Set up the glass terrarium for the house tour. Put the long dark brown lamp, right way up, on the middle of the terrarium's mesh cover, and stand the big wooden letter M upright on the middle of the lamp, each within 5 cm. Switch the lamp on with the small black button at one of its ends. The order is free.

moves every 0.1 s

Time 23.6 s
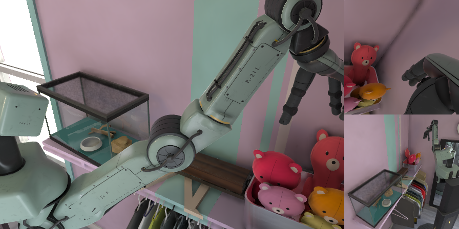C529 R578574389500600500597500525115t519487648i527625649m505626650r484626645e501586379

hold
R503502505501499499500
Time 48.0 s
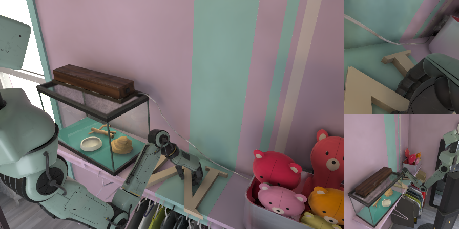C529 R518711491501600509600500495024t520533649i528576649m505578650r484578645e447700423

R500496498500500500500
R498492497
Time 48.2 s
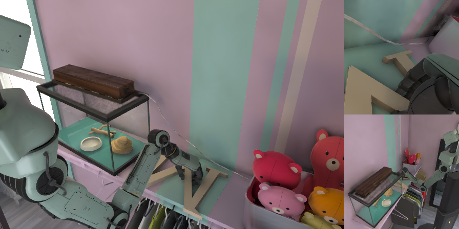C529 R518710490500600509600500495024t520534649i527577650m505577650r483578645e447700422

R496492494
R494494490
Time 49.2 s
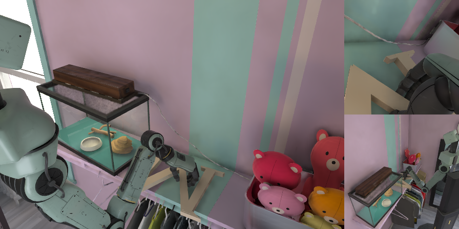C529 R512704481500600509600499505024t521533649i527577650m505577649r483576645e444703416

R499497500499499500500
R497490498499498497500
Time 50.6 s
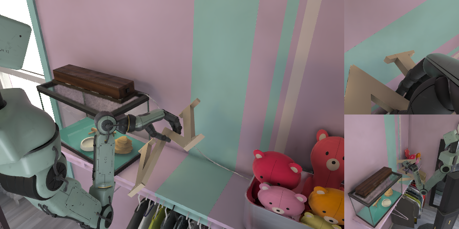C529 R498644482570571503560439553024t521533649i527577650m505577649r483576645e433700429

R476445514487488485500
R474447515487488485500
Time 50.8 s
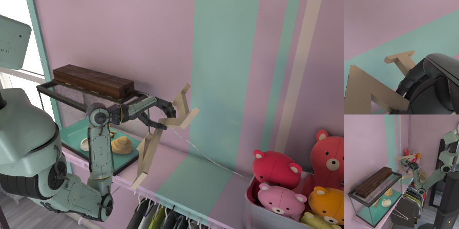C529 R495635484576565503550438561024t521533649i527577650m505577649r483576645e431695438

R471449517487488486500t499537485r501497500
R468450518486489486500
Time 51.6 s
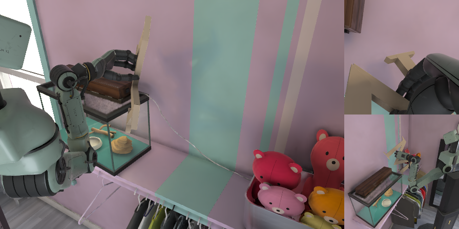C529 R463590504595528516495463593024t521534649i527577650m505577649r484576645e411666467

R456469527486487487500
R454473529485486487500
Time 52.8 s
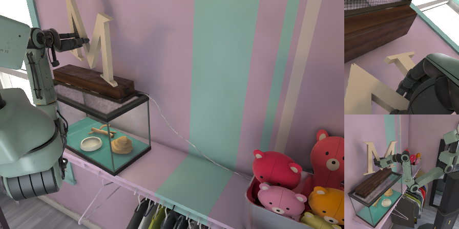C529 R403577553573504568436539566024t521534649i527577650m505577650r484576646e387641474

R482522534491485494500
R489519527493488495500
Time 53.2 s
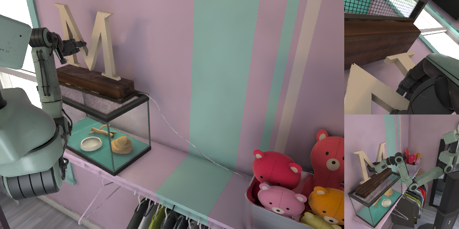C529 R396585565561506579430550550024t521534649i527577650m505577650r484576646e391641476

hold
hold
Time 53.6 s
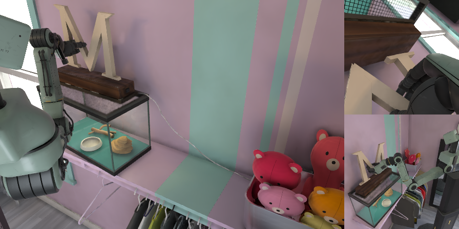C529 R395586567559507581428551548024t520534649i527577650m505577650r484576646e392641476

hold
hold
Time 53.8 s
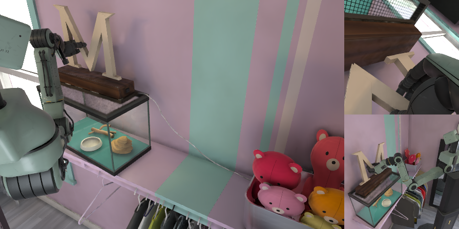C529 R396586567558507581428551547024t520534649i527577650m505577650r484576646e392641476

R500499499
R500498498r500494498
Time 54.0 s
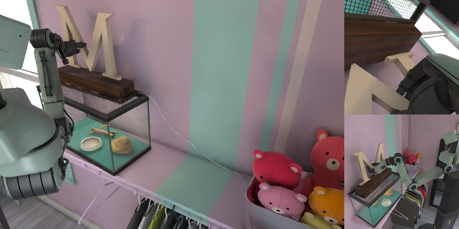C529 R396586567558507581428551547024t520534649i527577650m505577650r484576646e392641476

hold
hold
hold
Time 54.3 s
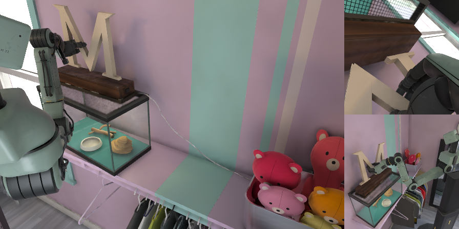C529 R396586567558507581428551548024t520534649i527577650m505577650r483576646e392641476

R500504498498499498500
R500510497497498497500
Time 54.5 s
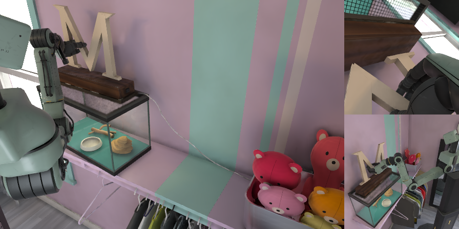C529 R396587567558507581429552546024t520534649i527577650m505577650r483576646e392641476

R501511498
R501509499t495536485r501494498
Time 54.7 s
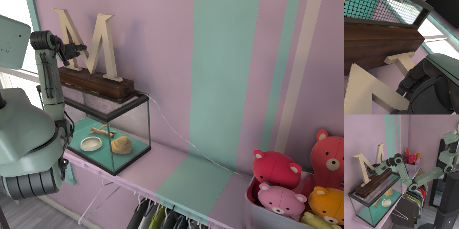C529 R396590566557507582429554545024t520534649i527577650m505577650r483576646e392643475

R500507499
R500506499
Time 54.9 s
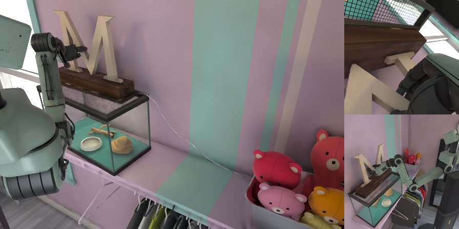C529 R396591566557507582429554545024t520534649i527577650m505577650r484576646e393645475

hold
hold
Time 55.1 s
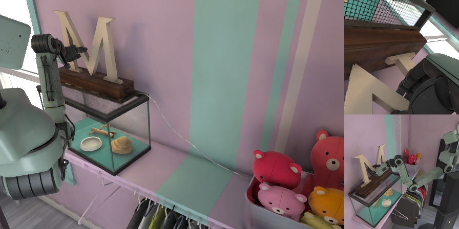C529 R396592566557507582429554545024t519534648i527577650m505577649r484575646e393645474

hold
R500501500
R500502500499500500500t497528491i500484495m500492497r500496499
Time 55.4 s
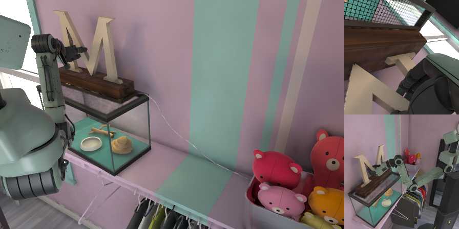C529 R396592566557508582429553545024t519533649i527577650m505577649r484575646e393646474

Rt499510498i500495499m500497499r500499500
Rt501500500i500501500m500501500r500501500
Rt501500500
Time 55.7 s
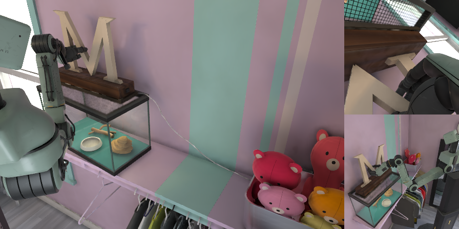C529 R396592566557508582429554545027t518531649i527578650m505577650r484576646e393646474

Ri500501500m500501500r500501500
Rt501501499i500501500m500501500r500502500
Rt501499499i500503500m500503500r500503500
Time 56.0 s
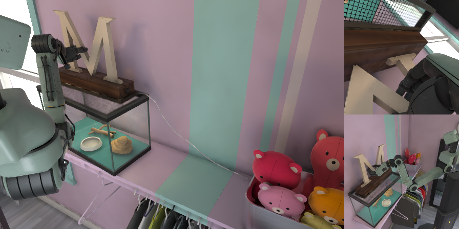C529 R396592566557508582429554545029t519530649i527579650m505578650r484577646e393646474

Rt501496499i500505500m500505500r500507500
Ri500504500
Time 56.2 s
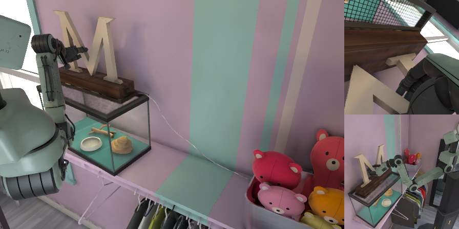C529 R396592566557508582429554545032t519529648i527581650m505580650r484579646e393645474

Rt500499500i500501500
R500499499t500501501
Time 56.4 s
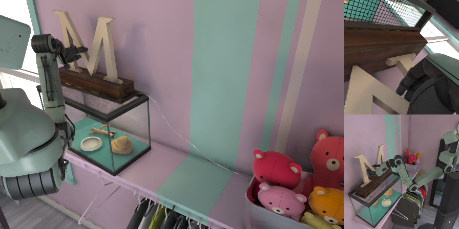C529 R396593566557508582429554545037t520527648i527584650m505583650r484584646e393645474

Rt500502501
hold
Rt500501500
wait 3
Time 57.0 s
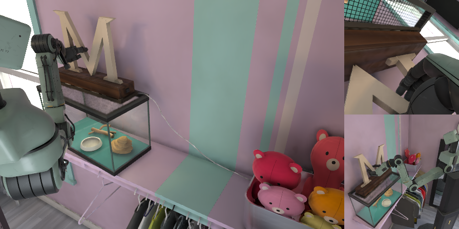C529 R396592566557508582429554545035t520529649i527583650m505583650r484584646e393645474

R494498490t500497500i500504500m500504500r500503500
R486497478t500493500i500507500m500507500r500507500
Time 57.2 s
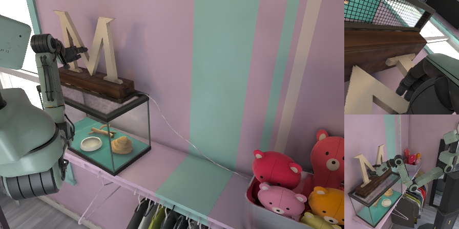C529 R396592566557508582429554545035t520529649i527583650m505583650r484584646e392646474

R480496469t500491500i500510500m500510500r500509500
R477496464t500489500i500510500m500510500r500510500
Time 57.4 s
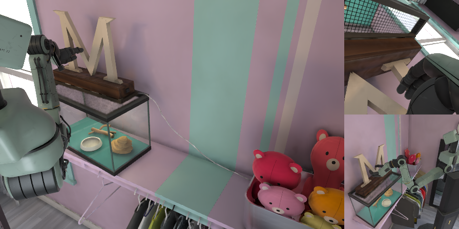C529 R392592560557508582429554544045t520524649i527588650m505589650r484589646e388647472

R477496462t500489500i500510500m500510500r500510500
R478496464t500489500i500510500m500510500r500511500
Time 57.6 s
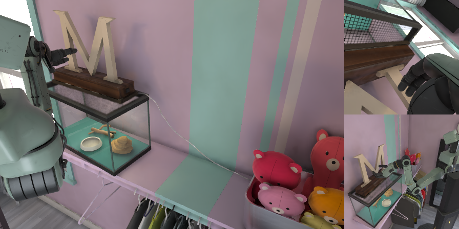C529 R385590550557508582428554544062t519516649i527597650m505597650r484597646e382648470

R481496470t500489500i500511500m500511500r500511500
R485497475t500489500i500511500m500511500r500511500
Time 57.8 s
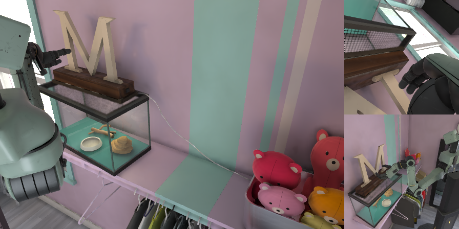C529 R381590543557508582428554544076t519509649i527604650m505604650r484605646e377648467

R490497483t500489500i500511500m500511500r500510500
R494497490t500489500i500510500m500510500r500510499
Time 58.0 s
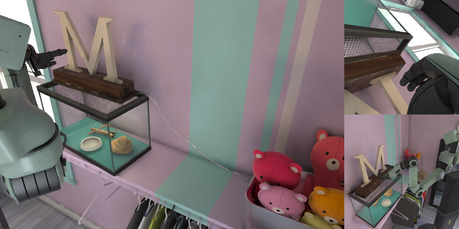C529 R379589539557508582428554544087t519503649i527610650m505610650r484610646e374648466

Rt500490499i500508500m500510500r500510499
R500500499t500490499i500507500m500510500r500510500
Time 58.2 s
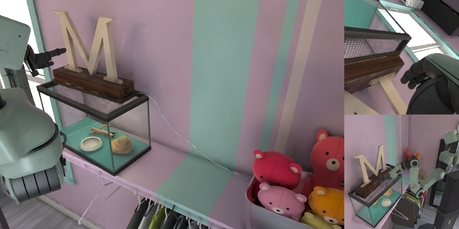C529 R378589537557508582429554545102t519496649i527617650m505616650r484617645e373647465

Rt500493499i500505500m500508500r500507500
Ri500505499r500504500
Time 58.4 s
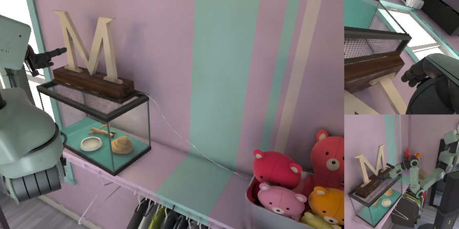C529 R378589538557508582429554545115t519488648i527623650m505624650r483625645e373647465

hold
hold
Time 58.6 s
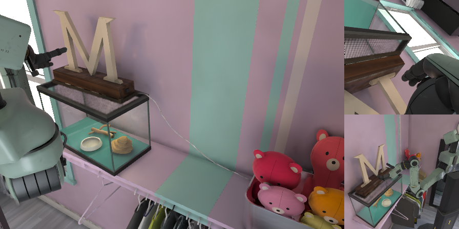C529 R378589538557508582429554545115t519487648i527624649m505626650r483626645e373647465

hold
hold
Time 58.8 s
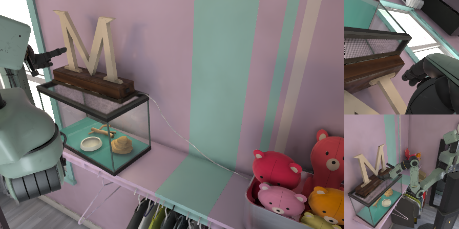C529 R378589537557508582429554545115t519487648i527625649m505626650r483626645e373647465

hold
hold
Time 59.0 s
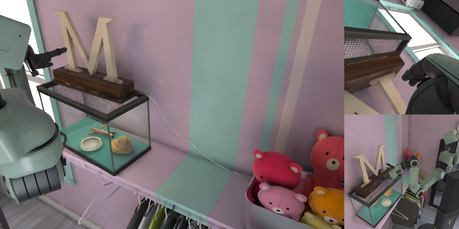C529 R378589538557508582429554545115t519487648i527626649m505626650r483626645e373647465

hold
hold
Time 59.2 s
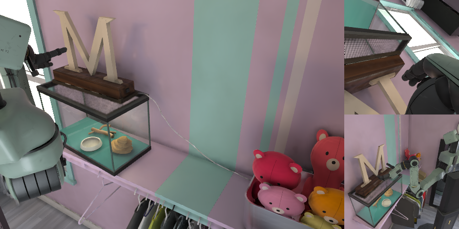C529 R378589538557508582429554545115t519487648i527626649m505626650r483626645e373647465

hold
hold
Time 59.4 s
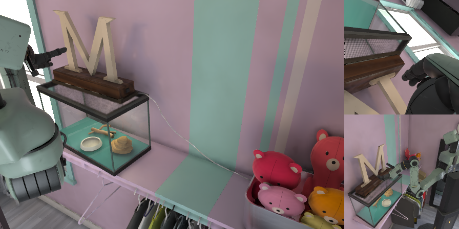C529 R378589538557508582429554545115t519487648i527626649m505626650r483626645e373647465

done
